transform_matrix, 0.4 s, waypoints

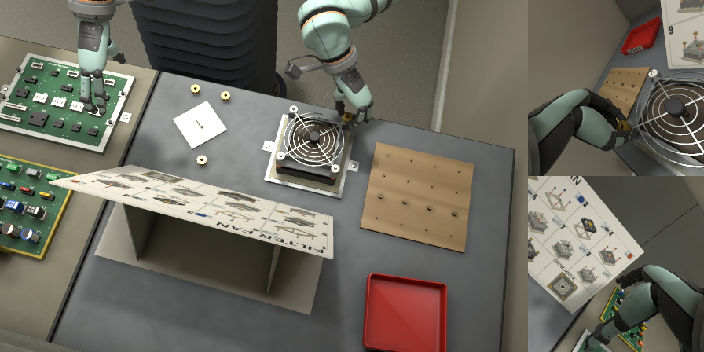R 462 15 244, 0 0 -100, 100 0 0, 81, tips 13 -10 103, 18 89 104, 3 90 105. L 337 407 99, 0 -2 -100, -43 -90 1, 13, tips 13 -25 104, 20 -51 105, 5 -50 105. Base. Camera 843 373 933, -38 -10 -92, -25 97 0
right matrix: 0.002 1.000 -0.001 0.462 1.000 -0.002 -0.001 0.015 -0.001 -0.001 -1.000 0.244; gripper: 0.081; thumb: 0.013 -0.010 0.103; index: 0.018 0.089 0.104; middle: 0.003 0.090 0.105
left matrix: 0.900 -0.435 0.001 0.337 -0.435 -0.900 -0.015 0.407 0.007 0.013 -1.000 0.099; gripper: 0.013; thumb: 0.013 -0.025 0.104; index: 0.020 -0.051 0.105; middle: 0.005 -0.050 0.105
base: 0.000 0.000 0.000

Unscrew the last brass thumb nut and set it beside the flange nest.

right matrix: 0.002 1.000 -0.002 0.462 1.000 -0.002 0.000 0.014 0.000 -0.002 -1.000 0.244
left matrix: 0.939 -0.344 0.002 0.338 -0.344 -0.939 -0.005 0.405 0.004 0.004 -1.000 0.099; gripper: 0.018; thumb: 0.013 -0.022 0.105; index: 0.020 -0.055 0.105; middle: 0.006 -0.054 0.105
